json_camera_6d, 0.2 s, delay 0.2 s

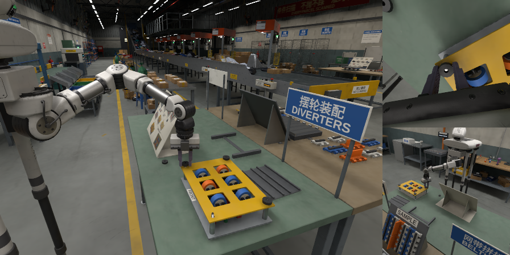R -24 144 860, 1 93 36, 100 -1 1, 27. Base. Camera 534, -1 -93 -36
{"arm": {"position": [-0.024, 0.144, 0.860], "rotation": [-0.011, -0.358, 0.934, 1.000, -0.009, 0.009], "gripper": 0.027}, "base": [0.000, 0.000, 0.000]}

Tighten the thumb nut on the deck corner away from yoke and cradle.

{"arm": {"position": [-0.024, 0.145, 0.859], "rotation": [0.792, -0.223, 0.569, 0.611, 0.283, -0.739], "gripper": 0.000}, "base": [0.000, 0.000, 0.000]}
